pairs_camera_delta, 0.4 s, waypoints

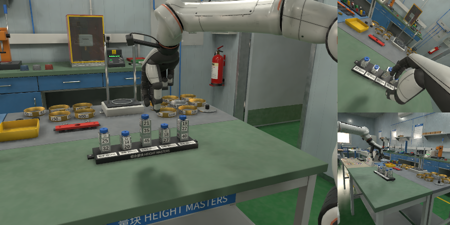R -49 -30 908, 0 96 28, -31 -27 91, 49, tips 21 31 176, 34 102 178, 9 102 178, -14 57 94, -30 55 84. Base. Camera 1219, 1 -96 -29

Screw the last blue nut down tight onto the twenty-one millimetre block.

position x=+4 y=+2 z=-9 rotation rx=-0.3 ry=-3.6 rz=-1.1 grip=+1 thumb thumb_x=+0 thumb_y=+0 thumb_z=+0 index index_x=+0 index_y=+0 index_z=+0 middle middle_x=+0 middle_y=+0 middle_z=+0 ring ring_x=+0 ring_y=+0 ring_z=+0 little little_x=+0 little_y=+0 little_z=+0 | base forward=+0 left=+0 turn_left=+0.0
